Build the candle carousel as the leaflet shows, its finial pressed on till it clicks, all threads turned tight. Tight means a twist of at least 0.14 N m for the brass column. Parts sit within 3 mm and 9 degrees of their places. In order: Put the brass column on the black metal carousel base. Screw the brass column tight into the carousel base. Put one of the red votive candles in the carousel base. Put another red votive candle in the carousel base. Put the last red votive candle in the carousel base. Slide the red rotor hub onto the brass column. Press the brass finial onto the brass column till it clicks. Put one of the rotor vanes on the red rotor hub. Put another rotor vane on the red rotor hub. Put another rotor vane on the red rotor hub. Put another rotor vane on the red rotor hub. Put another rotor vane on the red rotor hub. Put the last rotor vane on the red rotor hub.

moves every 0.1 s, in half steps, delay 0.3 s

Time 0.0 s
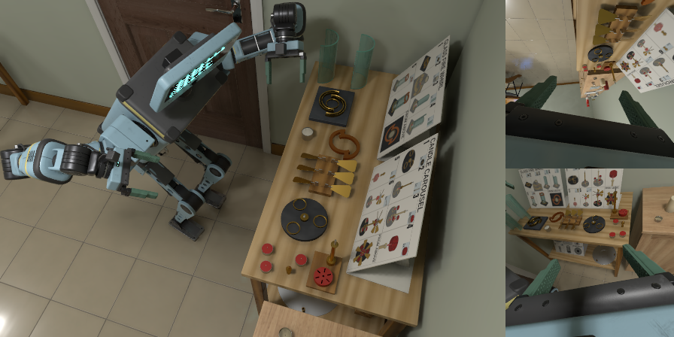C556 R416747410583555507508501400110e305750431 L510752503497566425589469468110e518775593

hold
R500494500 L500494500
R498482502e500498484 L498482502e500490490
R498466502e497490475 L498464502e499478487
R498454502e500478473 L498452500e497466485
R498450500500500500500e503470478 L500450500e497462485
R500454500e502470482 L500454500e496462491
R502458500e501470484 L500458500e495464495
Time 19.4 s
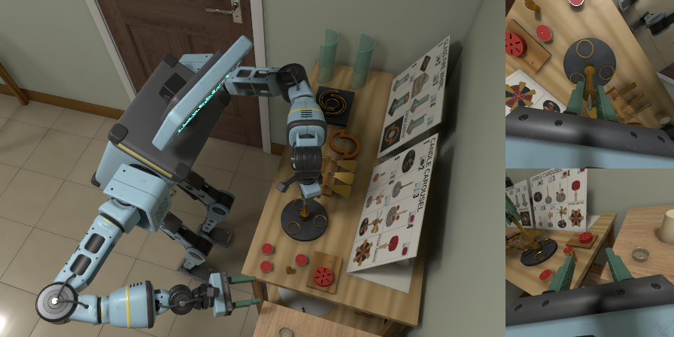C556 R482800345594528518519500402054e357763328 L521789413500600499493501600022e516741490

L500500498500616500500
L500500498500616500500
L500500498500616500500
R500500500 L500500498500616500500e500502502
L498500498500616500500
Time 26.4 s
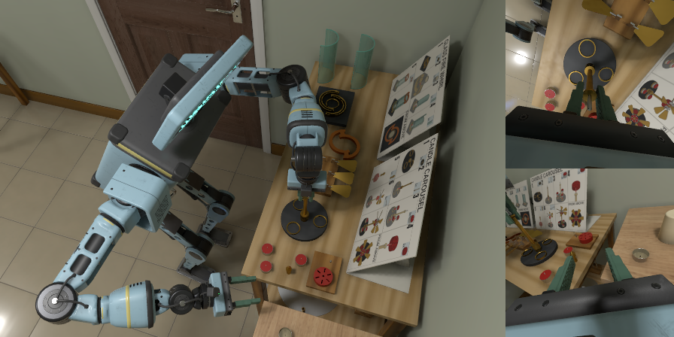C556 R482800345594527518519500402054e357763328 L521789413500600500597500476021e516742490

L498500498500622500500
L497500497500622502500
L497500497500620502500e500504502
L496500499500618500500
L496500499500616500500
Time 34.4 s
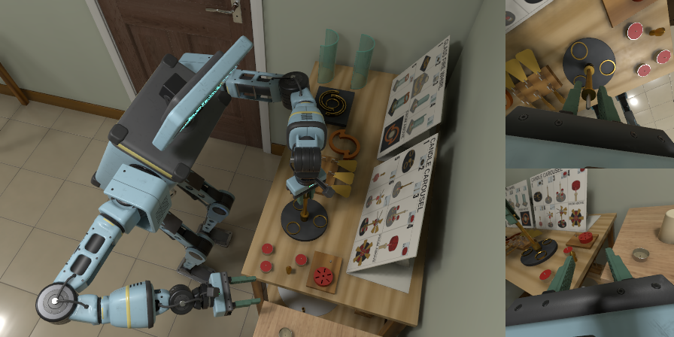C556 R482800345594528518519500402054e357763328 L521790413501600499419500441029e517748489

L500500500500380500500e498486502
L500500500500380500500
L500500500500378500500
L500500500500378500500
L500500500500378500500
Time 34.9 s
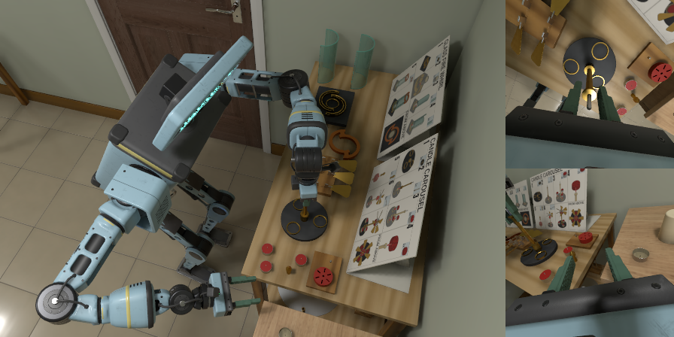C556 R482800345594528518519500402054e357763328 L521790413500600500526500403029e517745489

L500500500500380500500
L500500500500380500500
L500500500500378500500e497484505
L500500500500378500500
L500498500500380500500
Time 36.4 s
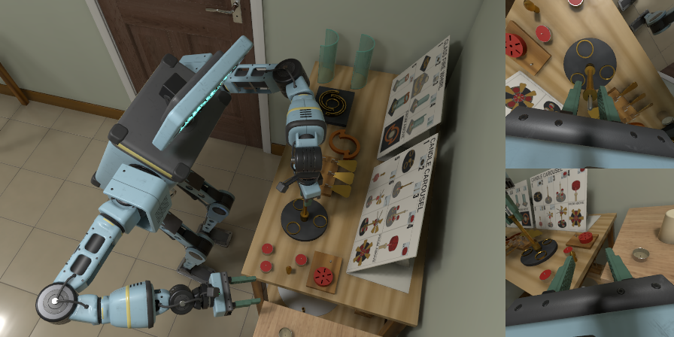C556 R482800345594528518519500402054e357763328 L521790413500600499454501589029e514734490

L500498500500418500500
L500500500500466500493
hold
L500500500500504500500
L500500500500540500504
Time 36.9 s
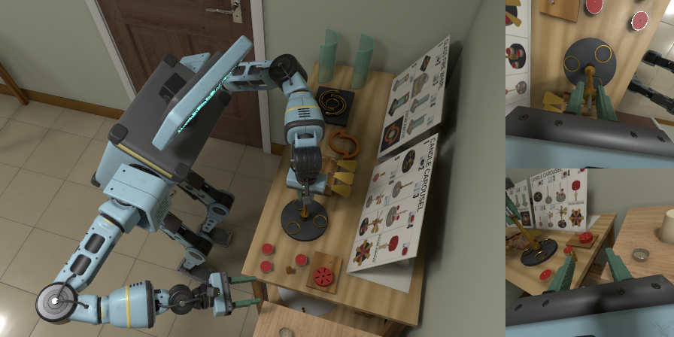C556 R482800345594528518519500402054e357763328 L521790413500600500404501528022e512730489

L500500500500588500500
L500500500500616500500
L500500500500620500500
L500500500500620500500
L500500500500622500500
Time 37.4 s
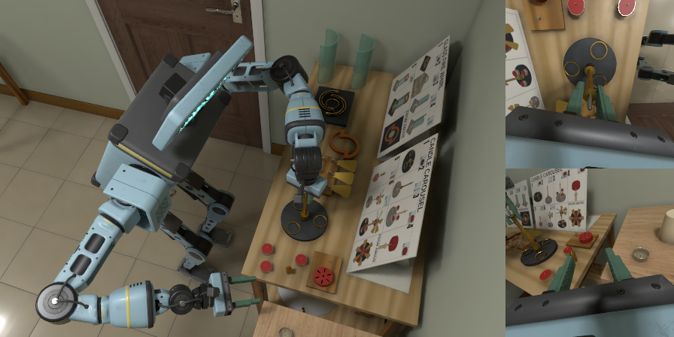C556 R482800345594528518519500402054e357763328 L521790413501600499423501564022e512731489

L500500500500622500500
L500500500500622500500
L500500500500622500500
L500500498500622500500e502510498
L500500498500620500500
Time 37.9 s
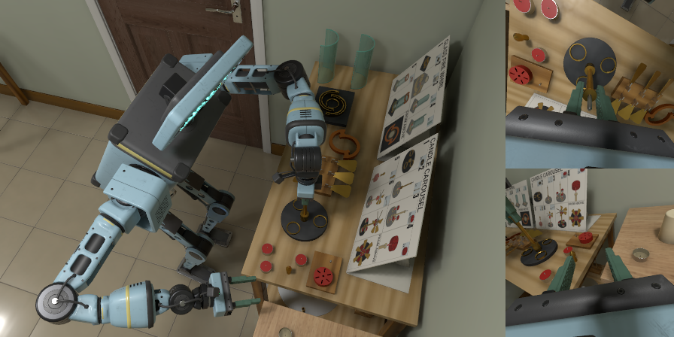C556 R482800345594528518519500402054e357763328 L521790413501600499524501597022e515737490

L500500498500620500500
L500500498500622500500
L500500498500622500500
L498500498500622500500
L498500498500622500500
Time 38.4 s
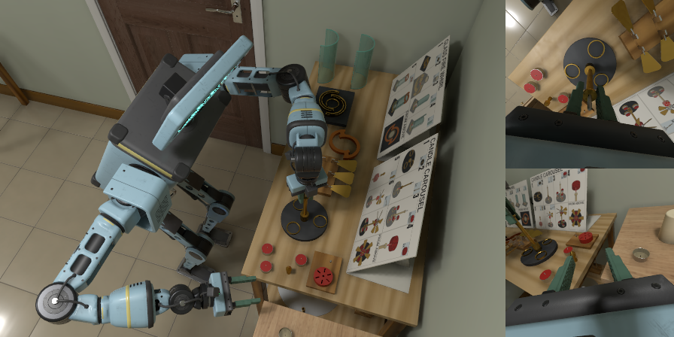C556 R482800345594528518519500402054e357763328 L521790413500600499598500521022e516741490

L498500498500622500500
L498500498500622500500
L498500498500622500500e500504500
L498500500500622500500
L498500500500620500500
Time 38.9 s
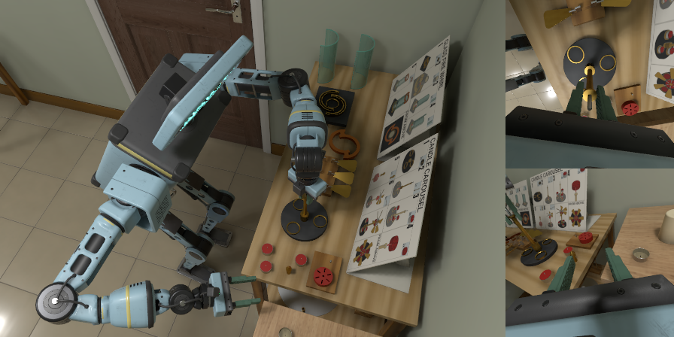C556 R482800345594528518519500402054e357763328 L521790413500600500561500421022e517745489

L498500500500618500500
L498500500500616500500
L498500500500616500500
L498500500500616502500
L498500500500616500500
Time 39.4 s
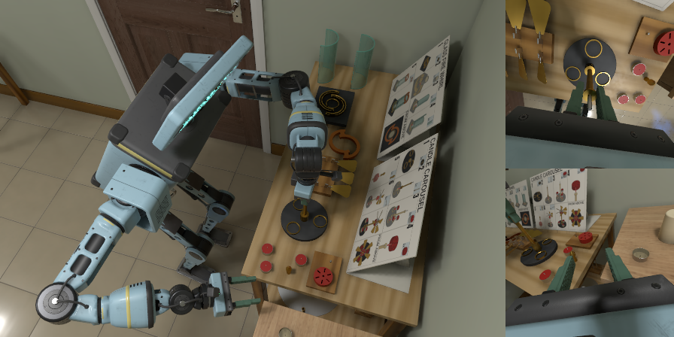C556 R482800345594528518519500402054e357763327 L521790413500600500457500410022e517747489

L498500500500590500500
L498500500500544500500
hold
hold
L498500500500454500510
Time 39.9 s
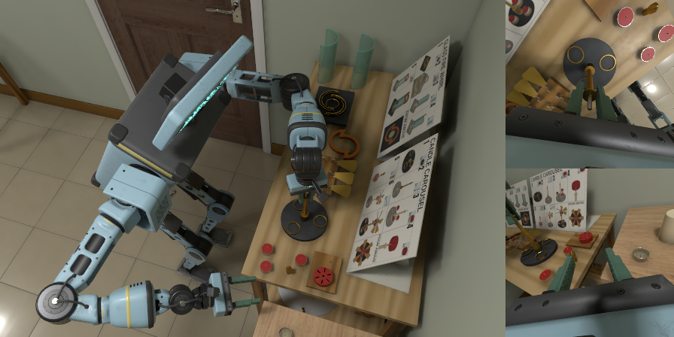C556 R482800345594528518519500402054e357763328 L521790413500600499402500481022e517749489

L498500500500406500507e498488502
L500500500500384500500
L502500500500382500500
L502500500500384502500
L500500500500384500500
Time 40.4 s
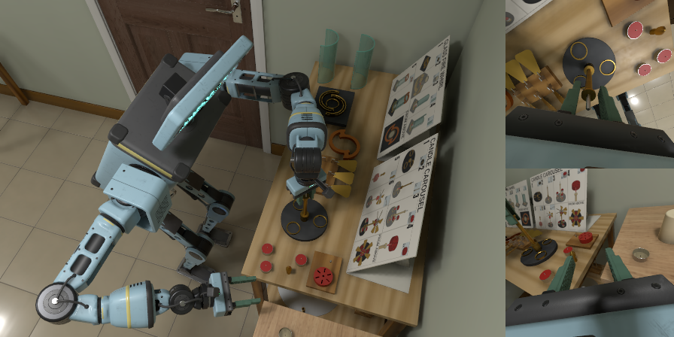C556 R482800345594528518519500402054e357763328 L521790413500600500418500442028e517748489

L500500500500382500500
L500500500500380500500
L500500500500380500500e498486502
L500500500500380500500
L500500500500378500500
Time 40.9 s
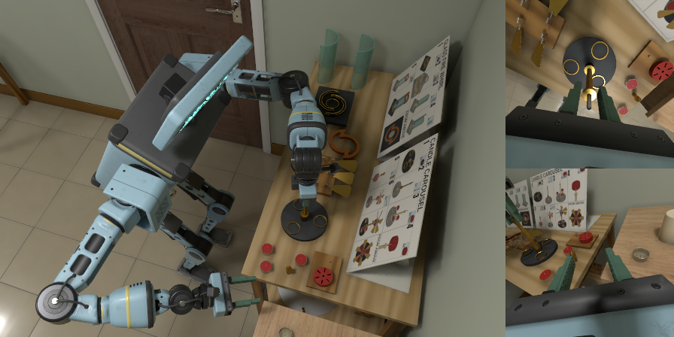C556 R482800345594528518519500402054e357763328 L521790413500600499513499401029e517746489

L500500502500378500500
L500500500500378500500
L500500500500378500500
L500500500500380500500e496482501
L500498500500380500500
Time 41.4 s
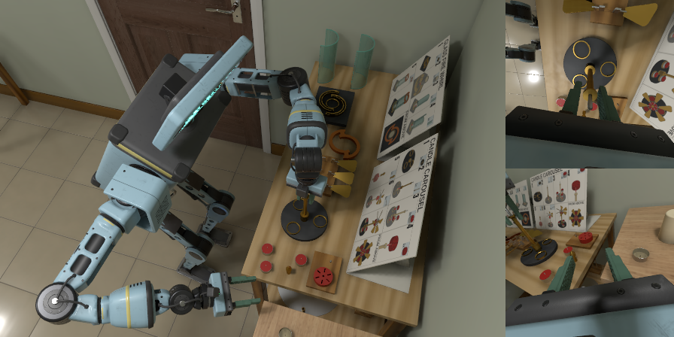C556 R482800345594528518519500402054e357763328 L521790413500600499598500479029e516743490

L500498500500378500500
L500500500500378500500
L500500500500378500500
L500500500500380500500
L500500500500380500500e494482499
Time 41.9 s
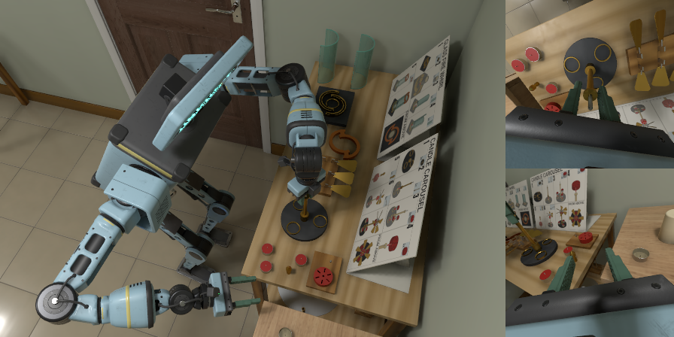C556 R482800345594528518519500402054e357763328 L521790413500600499561500579029e515739490

L500500500500378500500
L500500500500378500500
L500500500500378500497
L500500500500380500500e490476498
L500500500500380500493
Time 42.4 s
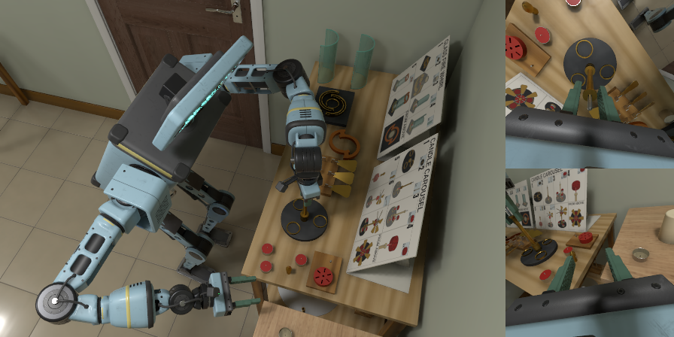C556 R482800345594528518519500402054e357763328 L521790413500600499466501594029e514736490

L500498500500414500500
L500498500500462502493
hold
L500498500500502500500
L500498500500536500500
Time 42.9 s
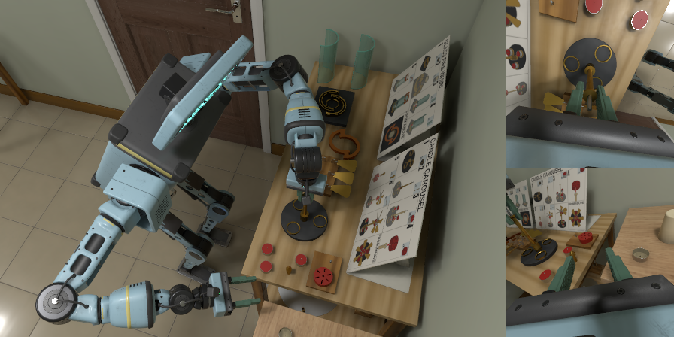C556 R482800345594528518519500402054e357763328 L521790413500600500404501528022e512731489

L500500500500580500500
L500500500500608500500
L500500500500616500500
L500500500500616500500
L500500500500616500500
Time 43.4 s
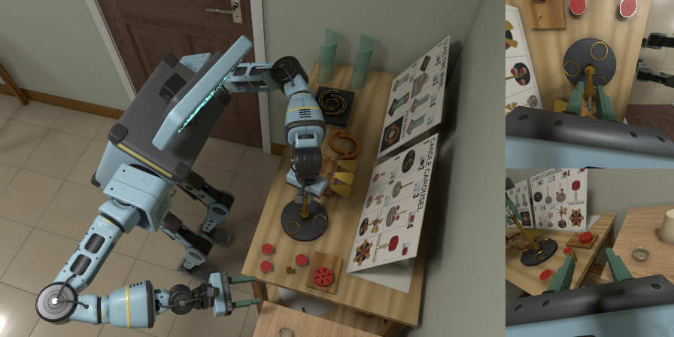C556 R482800345594528518519500402054e357763328 L521790413500600500421500561021e513732489

L500500500500618500500
L500500500500618500500
L500500498500616500500e502508500
L500500498500616500500
L500500498500616500500
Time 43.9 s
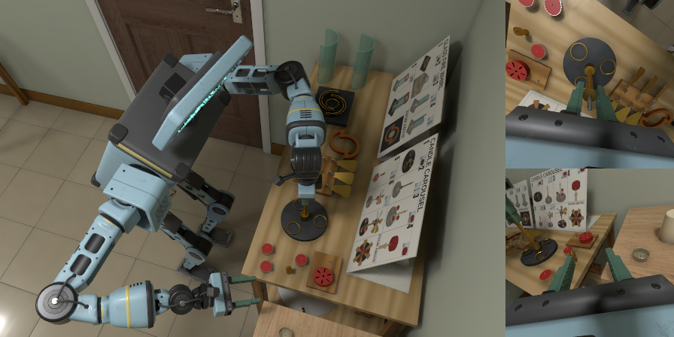C556 R482800345594528518519500402054e357763328 L521790413500600500517500599021e515737490

L500500498500618500500
L500500498500618500500
L500500498500616500500
L498500498500616500500
L498500498500616500500
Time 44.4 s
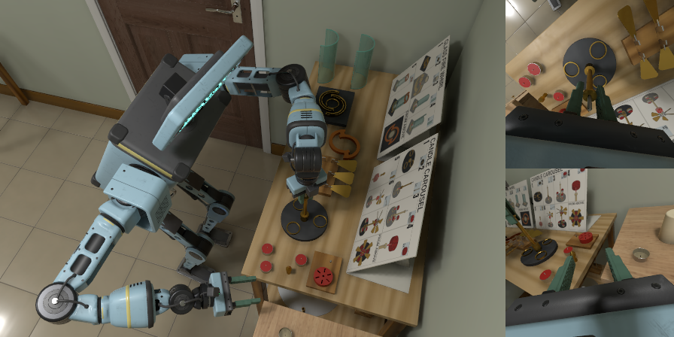C556 R482800345594528518519500402054e357763328 L521790413500600499595500532021e516741490

L498500498500618502500
L498500498500618502500
L498500500500618500500e500504498
L500500500500618500504
L500500500500618500500
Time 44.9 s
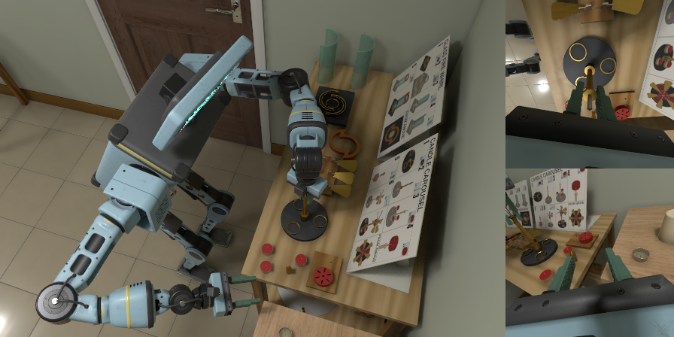C556 R482800345594528518519500402054e357763328 L521790413500600499573500432022e517745489

L500500500500618500500
L500500500500618500500
L500500500500618500500
L500500498500618500500
L500500498500618500500
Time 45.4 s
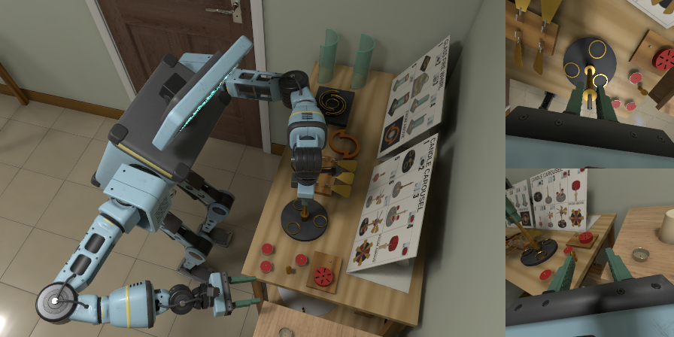C556 R482800345594528518519500402054e357763328 L521790413500600500475500403022e517747489

L498500500500596500500
L498500500500568500500
L498500500500542500500
L498500500500524500500
L498500500500514500500
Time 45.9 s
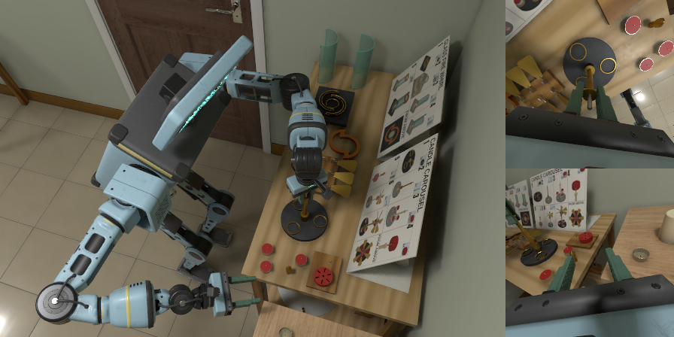C556 R482800345594528518519500402054e357763328 L521790413500600500406500465022e517749489

L500500498500508500500
hold
L498500498500502500500
hold
hold
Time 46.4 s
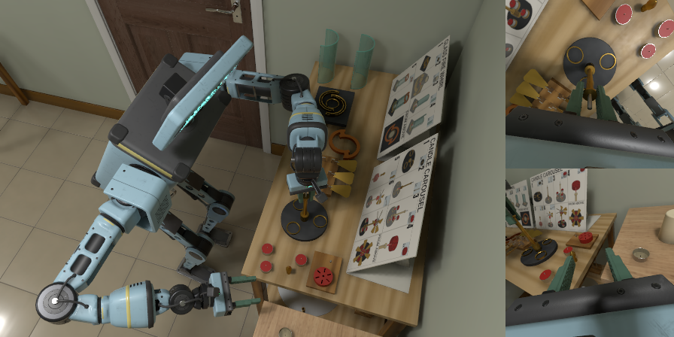C556 R482800345594528518519500402054e357763328 L521790413500600500402500482022e517749489

L498500498500500500514
hold
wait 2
L502500502
hold
hold
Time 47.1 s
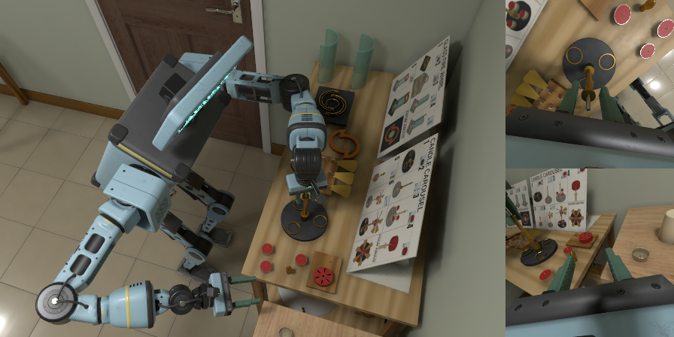C556 R482800345594528518519500402054e357763327 L521790413500600500402500482036e517749488

hold
L500500500500452500493e499492504
L500500500500404500500
L500500500500384500500
L500500500500382500500
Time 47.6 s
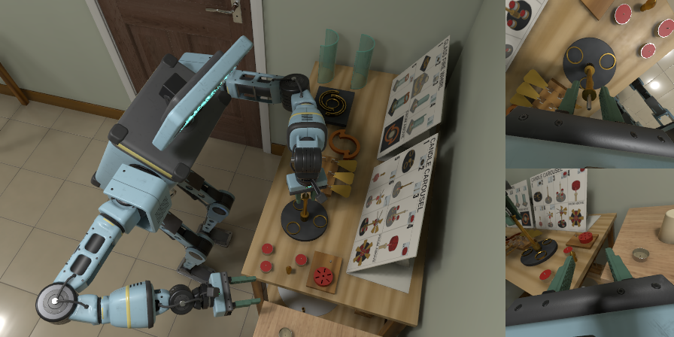C556 R482800345594528518519500402054e357763328 L521790413500600500402500479036e517749488

L500500500500382500500
L500500500500382500497
L500500500500382500500e499490506
L500500500500390500492
L500500500500430500500
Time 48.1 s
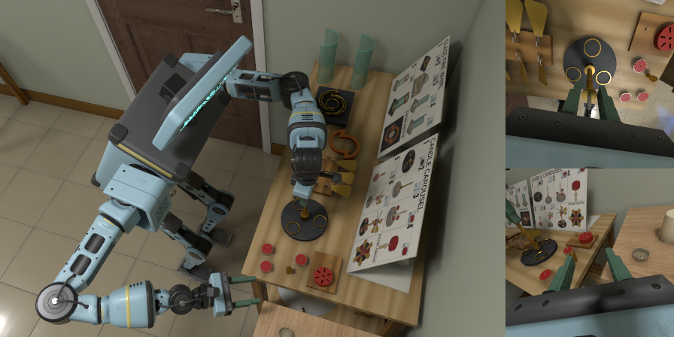C556 R482800345594528518519500402054e357763328 L521790413500600500471500404025e517747489

L500500500500474500492
hold
L500500500500506500500
L500500500500542500500
L500500500500582500500
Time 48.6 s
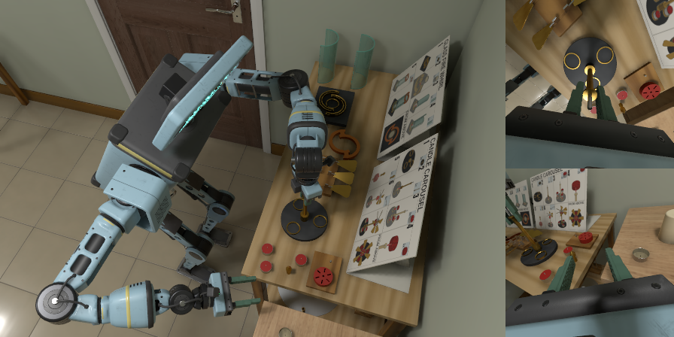C556 R482800345594528518519500402054e357763328 L521790413500600500534500406022e517746489

L500500500500600500500
L500500500500604500500
L498500500500604500500
L498500500500604500500
L500500500500604500500e500500500
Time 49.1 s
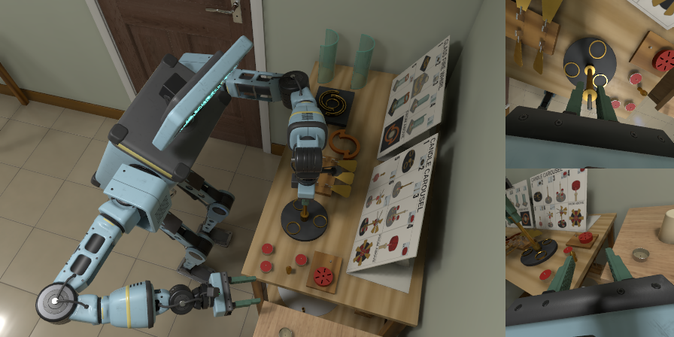C556 R482800345594528518519500402054e357763328 L521790413500600500478500402022e517747489

L500500498500602500500
L500500498500580500500
L498500500500556500500
L498500500500534500500
L498500500500522500500
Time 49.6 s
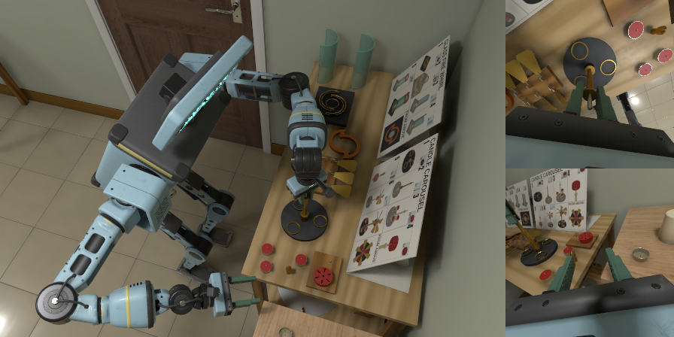C556 R482800345594528518519500402054e357763328 L521790413500600500409500459022e517748489

L498500498500512500500
L498500498500508500500
hold
hold
L498500500500500500515
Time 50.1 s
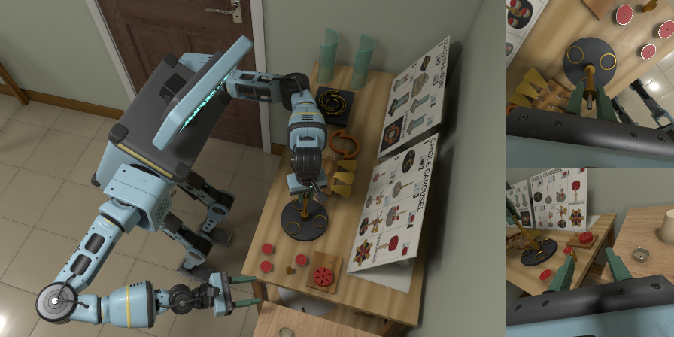C556 R482800345594528518519500402054e357763328 L521790413500600500402500481022e517749489

hold
hold
hold
L502500500
hold
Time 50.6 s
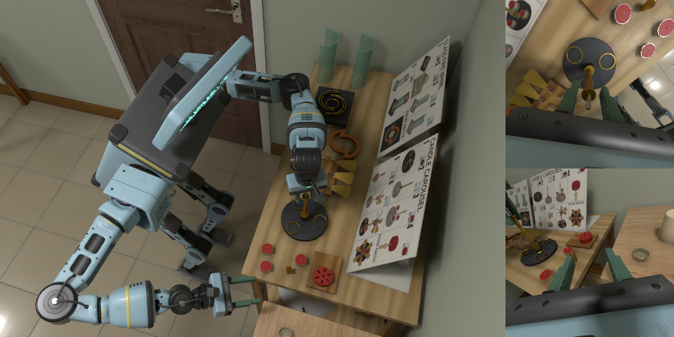C556 R482800345594528518519500402054e357763327 L521790413500600500402500482037e517749489

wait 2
L500500500500454500492
L500500500500408500489
L500500500500388500500
L500500500500394500475
L500500500500432500500
hold
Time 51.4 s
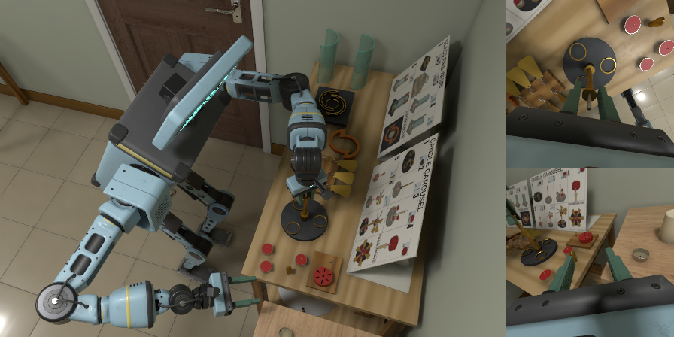C556 R482800345594528518519500402054e357763328 L521790413500600500413500451025e517748489

hold
L498500500498506500500
L498500500498534500500
L498500500500566500500
L500500500500582500500
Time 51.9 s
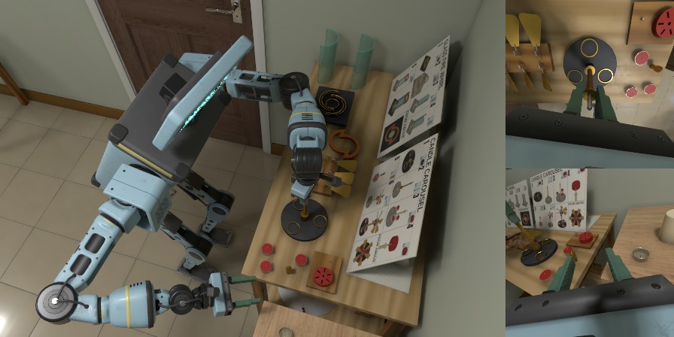C556 R482800345594528518519500402054e357763328 L521790413500600500447500415021e517748489

L500500498500580500500e498498498
L500500498500568500500
L498500498500552500500
L498500500500534500500
L498500500500522500500
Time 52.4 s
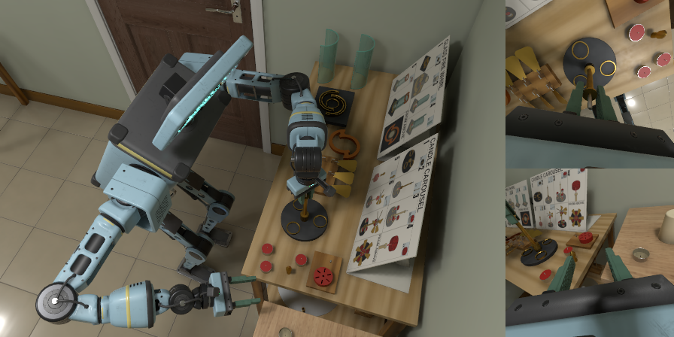C556 R482800345594528518519500402054e357763328 L521790413500600499412500453022e517748489

L498500500500514500500
L498500500500508500500
hold
hold
L498500498500502500515
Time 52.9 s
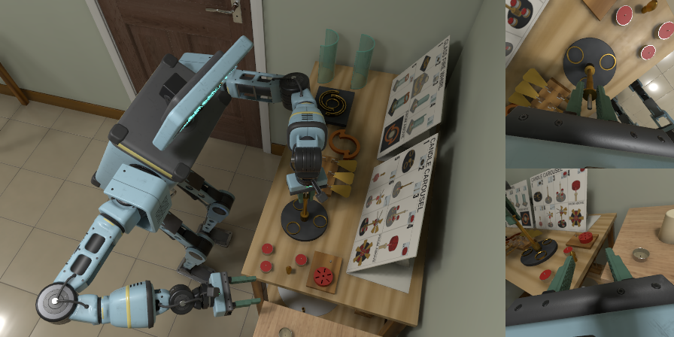C556 R482800345594528518519500402054e357763328 L521790413500600499402500481022e517749489

hold
hold
hold
hold
hold
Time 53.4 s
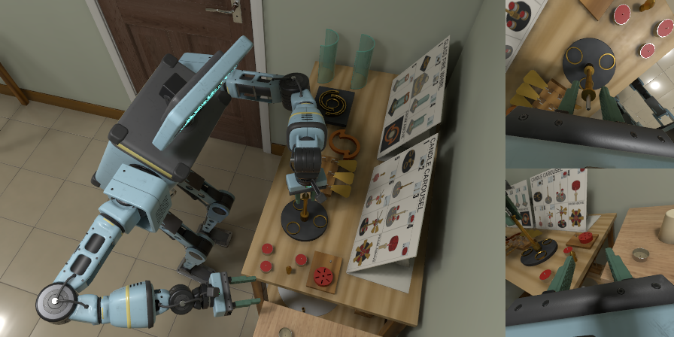C556 R482800345594528518519500402054e357763328 L521790413500600499401500483036e517749489

hold
R500498500
R500496502500500498500
R499494504501498496500
R499490504501498496500
R499490506501496496500
R498486508501496494500
R496486509501494494500
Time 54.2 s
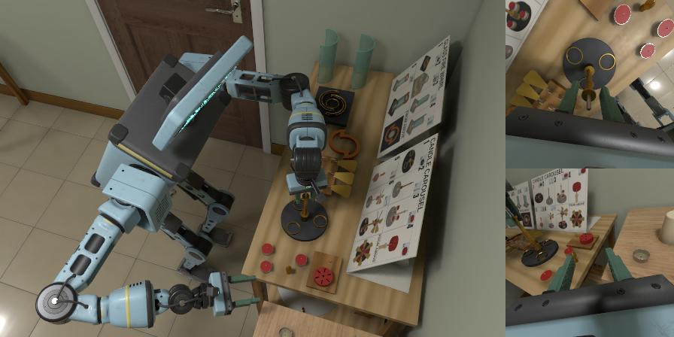C556 R482799346595526519519500402054e357763328 L521790413500600499401500483036e517749489

R495484511504494493500
R495484515504492493500
R496482518504490493500
R493484521504490493500
R493484523504488493500
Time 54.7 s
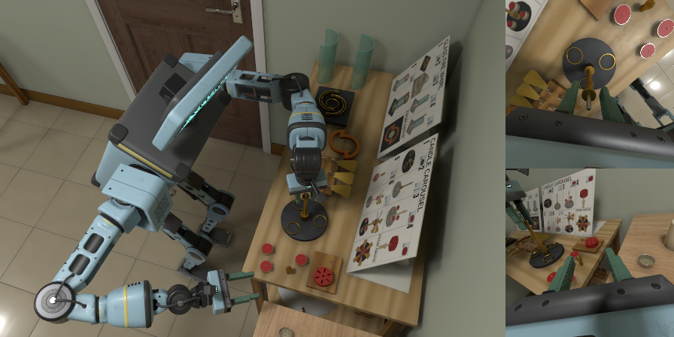C556 R481796348595521523523501403054e355764328 L521790413500600499401500483036e517749489

R491486525503486495500
R490490526503486497500
R489490530503486497500
R491492533503484497500
R488498534502482498500
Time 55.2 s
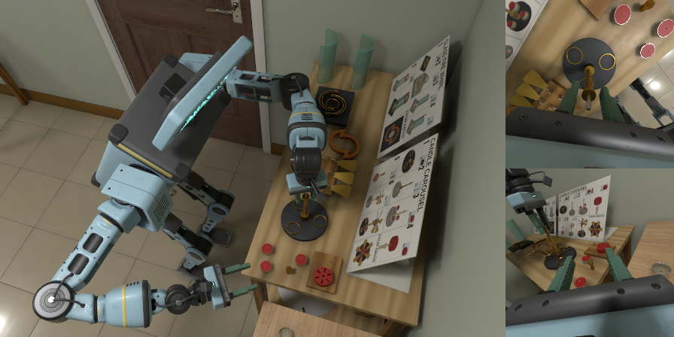C556 R479791354593514535535502406054e354763329 L521790413500600499401500483036e517749489

R488502534502482500500
R490506537502482502500
R490510537501482504500
R492512537499482506500
R492516537498484510500
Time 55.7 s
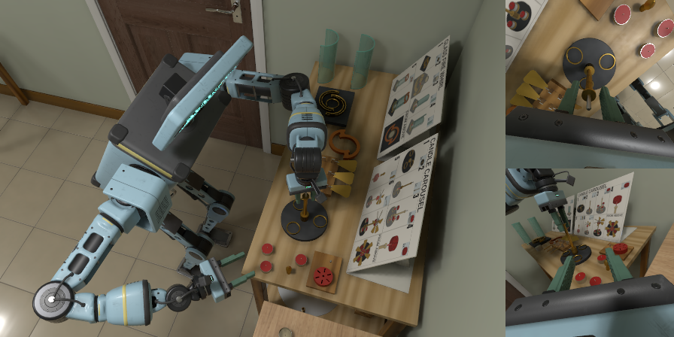C556 R476790362587512547547504412054e355763328 L521790413500600499401500483036e517749489

R492518537495484511500
R495522534494486511500
R497524530494486511500
R500526529493488513500
R502526527491490514500
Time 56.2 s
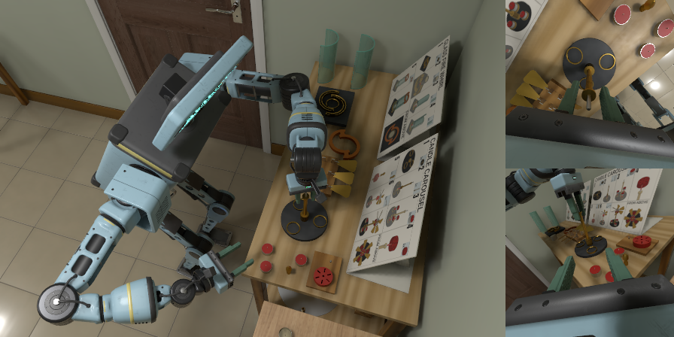C556 R474794372578518560560506420054e359763327 L521790413500600499401500483036e517749489

R503526523489492514500
R506526518489494514500e527506490
R509526516487496513500
R510524512487498513500
R512522509487500512500
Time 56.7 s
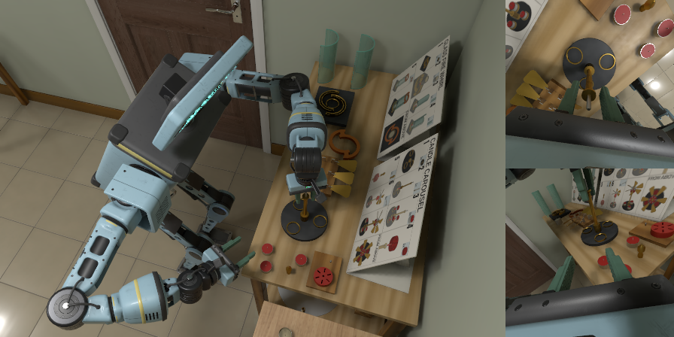C556 R474801380568532566567508426054e365764324 L521790413500600499401500483036e517749489

R513520505487500512500
R514518503485502511500
R514516501486504509500
R515512499488506508500
R515510497488506508500
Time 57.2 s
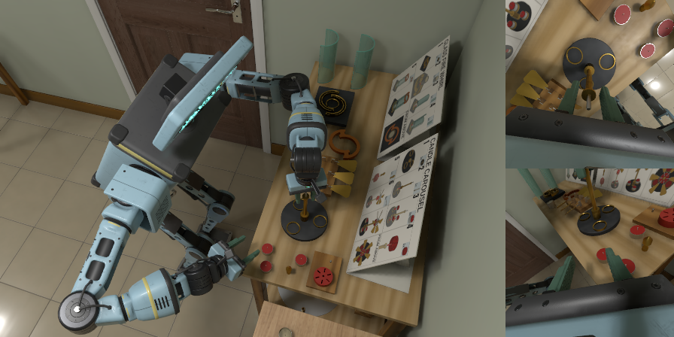C556 R477807383562547563568507427054e373765322 L521790413500600499401500483036e517749489

R513508497489506506500
R513508497491504504500
R511506496493504505500
R509504496493504503500
R509502498494504501500
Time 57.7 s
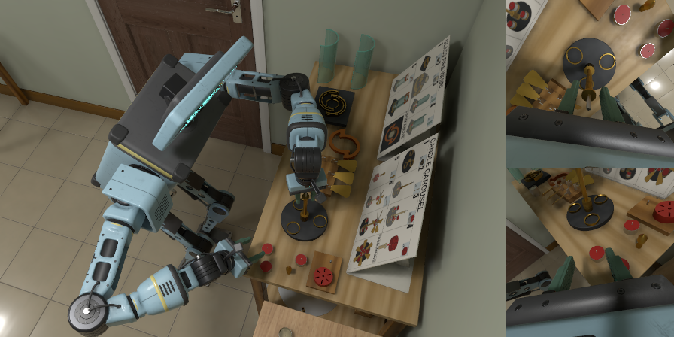C556 R481810382561558553564503423054e379765320 L521790413500600499401500483036e517749489

R507500497496504501500
hold
R502500498
R500500500498500500500
hold
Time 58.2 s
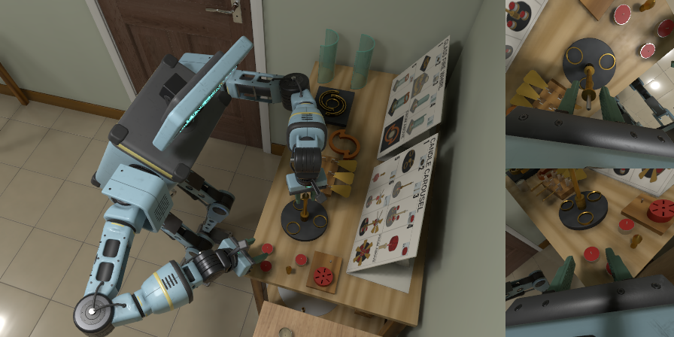C556 R484811381562563548561500421054e382765320 L521790413500600499401500483036e517749489

hold
hold
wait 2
R501500504
R503500505
R501500504
